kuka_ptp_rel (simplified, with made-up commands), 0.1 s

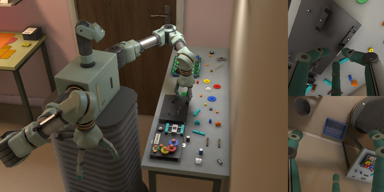R joints 170 77 -131 113 -135 164 53, 285 -444 321, 0 0 -100, 0 100 0, 142, tips 0 -82 147, 71 41 147, -71 41 147. L joints 94 65 -94 124 -124 108 99, 394 315 83, 0 1 -100, 25 97 1, 30, tips 0 23 147, 20 -11 147, -20 -11 147. Torso joints 342. Base. Camera 788 -1107 1164, -33 74 -59, 92 38 -4

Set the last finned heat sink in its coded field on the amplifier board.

R: PTP_REL {A1 0.05, A2 0.01, A3 -0.03, A4 0.01, A5 -0.02, A6 0.03, A7 -0.02}
L: PTP_REL {A1 -0.72, A2 -3.90, A3 0.87, A4 -1.90, A5 -0.33, A6 0.50, A7 4.01}
L: GRIP(30.4)
